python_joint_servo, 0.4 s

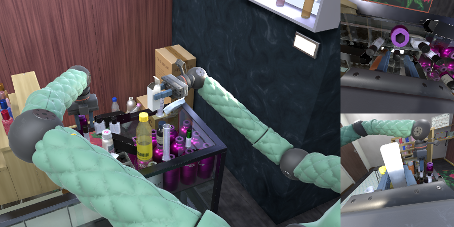R joints 51 10 -29 78 114 -73 -61, 887 91 219, -17 98 0, 98 17 0, 34. L joints 106 34 -123 68 111 -73 22, 984 339 88, 0 0 -100, -9 -100 0, 38. Torso joints 563. Base. Camera -106 534 916, 72 -37 -59, -45 -89 2
right.servo_j([0.886, 0.180, -0.511, 1.356, 1.983, -1.271, -1.067])
right.gripper.move(0.034)
left.servo_j([1.842, 0.596, -2.148, 1.181, 1.940, -1.272, 0.376])
left.gripper.move(0.038)
torso.move(0.563)
base.move(0.000, 0.000, 0.000)

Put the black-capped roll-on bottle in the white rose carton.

right.gripper.move(0.029)
left.servo_j([1.842, 0.597, -2.147, 1.180, 1.941, -1.274, 0.374])
left.gripper.move(0.014)
